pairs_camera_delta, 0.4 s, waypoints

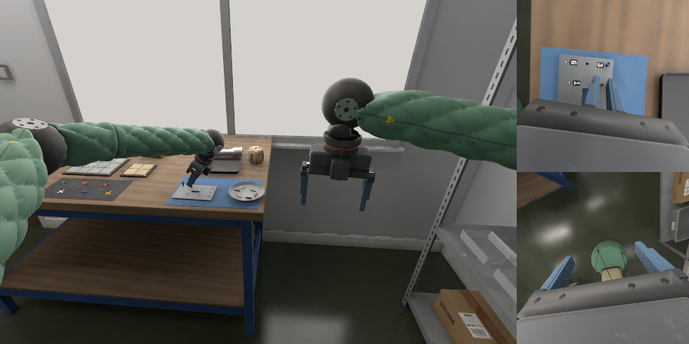R 158 63 560, 0 88 47, 98 9 -17, 110. L -264 40 1025, -49 70 52, 24 -46 85, 13. Camera 551, 0 -88 -47

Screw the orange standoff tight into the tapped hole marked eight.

R: position x=+0 y=+0 z=+0 | L: position x=+2 y=-2 z=+1 rotation rx=-0.3 ry=-35.9 rz=-19.5 grip=-13
